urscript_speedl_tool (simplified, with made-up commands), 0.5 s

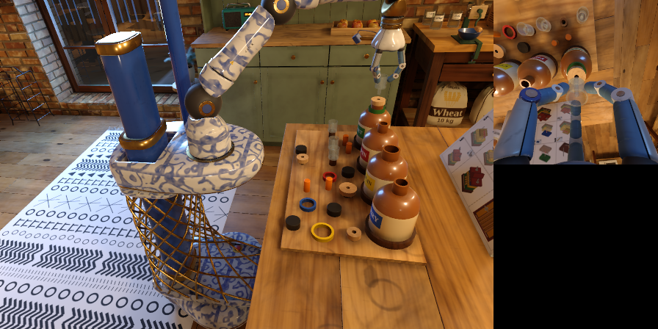R 398 392 980, 0 100 1, 79 0 61, 28, tips 0 -20 146, 20 12 146, -20 12 146. Base. Camera 657, -4 58 81, 100 8 0

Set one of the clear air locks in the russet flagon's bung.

speedl(in_tool([-0.001, 0.000, 0.013, 0.01, 0.00, 0.01]), a=5)
rq_move(231)
set_thumb([0.000, -0.007, 0.004])
set_index([0.009, 0.005, 0.004])
set_middle([-0.008, 0.006, 0.002])
set_base([0.000, 0.000, 0.000])
